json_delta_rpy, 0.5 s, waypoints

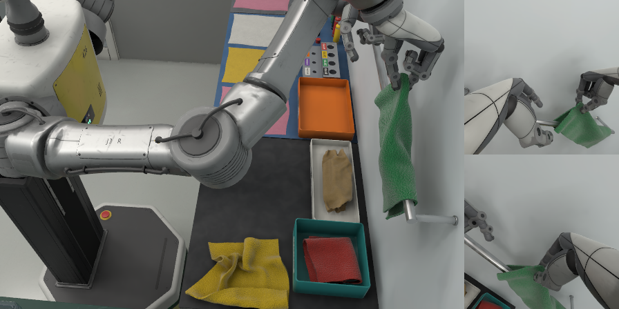R 785 -111 532, 7 -17 -98, 100 -2 7, 0, tips 17 40 134, 17 59 136, 7 49 68, -11 47 60. L 753 15 505, 17 -85 -49, -99 -13 -11, 35, tips 13 -15 134, 16 -86 136, 7 -47 80, -11 -44 72. Base. Camera 525 -720 1036, -5 64 -77, 100 7 0

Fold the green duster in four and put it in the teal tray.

{"right": {"position": {"x": -0.2, "y": -5.9, "z": 17.7}, "rotation": {"roll": 7.0, "pitch": -1.0, "yaw": 0.5}, "thumb": {"thumb_x": 1.0, "thumb_y": 16.7, "thumb_z": -6.0}, "index": {"index_x": 2.9, "index_y": -17.1, "index_z": -7.1}, "middle": {"middle_x": 0.0, "middle_y": 0.1, "middle_z": 0.0}, "ring": {"ring_x": 0.0, "ring_y": 0.1, "ring_z": 0.0}}, "left": {"position": {"x": 18.5, "y": -35.0, "z": 16.7}, "rotation": {"roll": -0.1, "pitch": 1.2, "yaw": -0.2}, "thumb": {"thumb_x": 0.3, "thumb_y": -0.3, "thumb_z": 0.0}, "index": {"index_x": 0.0, "index_y": 0.4, "index_z": 0.0}, "middle": {"middle_x": -0.2, "middle_y": 0.0, "middle_z": -0.5}, "ring": {"ring_x": 0.0, "ring_y": 0.0, "ring_z": -0.3}}, "base": {"forward": 0.2, "left": -0.2, "turn_left": 0.0}}
